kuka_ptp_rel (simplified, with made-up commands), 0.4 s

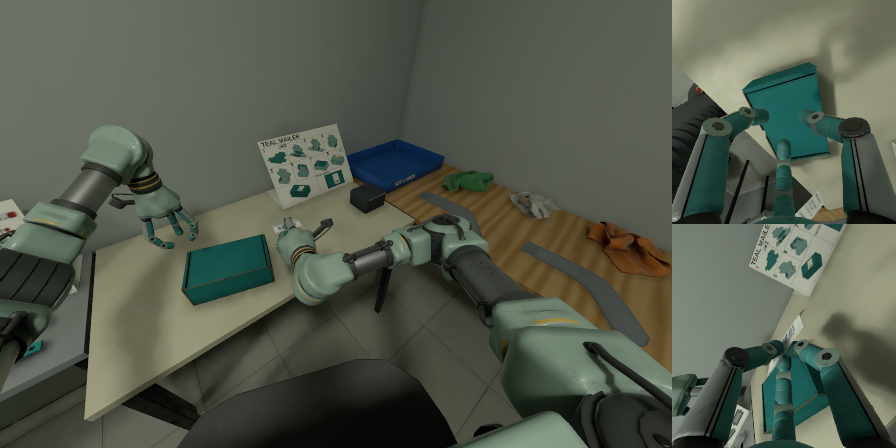R joints 72 23 -95 120 141 107 58, 587 -10 1002, 95 17 -26, -25 -5 -97, 0, tips 0 -9 146, 6 3 145, -6 3 146. L joints 80 26 -53 55 122 -144 -81, 634 272 999, -3 -3 -100, 94 33 -3, 40, tips 0 28 147, 24 -14 147, -24 -14 147. Torso joints 370. Base. Camera 110 -21 1414, 74 -19 -65, -25 -97 0

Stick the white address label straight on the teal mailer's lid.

R: PTP_REL {A1 -1.21, A2 -15.64, A3 -1.45, A4 -14.44, A5 -2.57, A6 5.35, A7 -0.55}
L: PTP_REL {A1 -0.97, A2 0.17, A3 1.77, A4 1.36, A5 -3.01, A6 0.80, A7 -5.49}
L: GRIP(40.4)
